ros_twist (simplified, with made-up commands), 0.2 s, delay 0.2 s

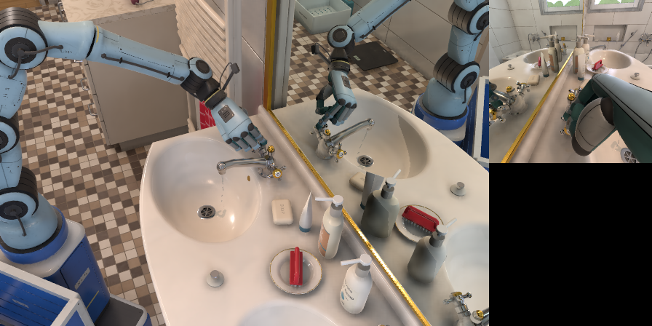R 622 -606 937, 32 -50 -81, -76 -64 9, 0, tips 25 52 96, 20 58 149, 7 52 88, -12 48 79, -26 46 71. Camera -301 -926 1822, 66 26 -71, 38 -93 0

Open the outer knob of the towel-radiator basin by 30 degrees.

twist: {linear: {x: 0.000, y: 0.000, z: 0.000}, angular: {x: 0.00, y: 0.00, z: 0.00}}
gripper: {position: 0.000}
thumb: {thumb_x: 0.000, thumb_y: 0.000, thumb_z: 0.000}
index: {index_x: 0.001, index_y: -0.005, index_z: -0.002}
middle: {middle_x: 0.000, middle_y: 0.000, middle_z: 0.000}
ring: {ring_x: 0.000, ring_y: 0.000, ring_z: 0.000}
little: {little_x: 0.000, little_y: 0.000, little_z: 0.000}
